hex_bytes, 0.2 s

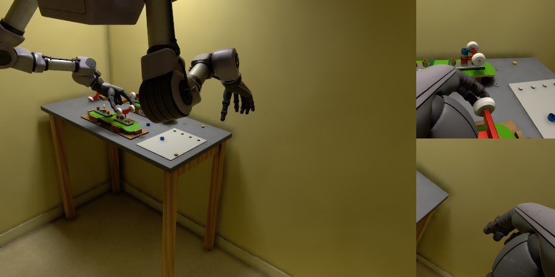R 113 343 949, 0 100 0, 57 0 82, 96, tips 15 -12 123, 26 105 124, 5 106 125, -16 106 122, -40 102 103. L -347 454 1226, 53 74 -42, -59 -4 -81, 80, tips 14 -2 124, 25 -96 126, 5 -97 125, -12 -43 56, -28 -40 51. Base. Camera 1348, 4 43 90, 100 -8 0

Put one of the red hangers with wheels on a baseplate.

8008008008008008000008008008008008008008008008008008008008008008007DD7FF82A800800800520800800800800800800800800800800800800800800800800800800
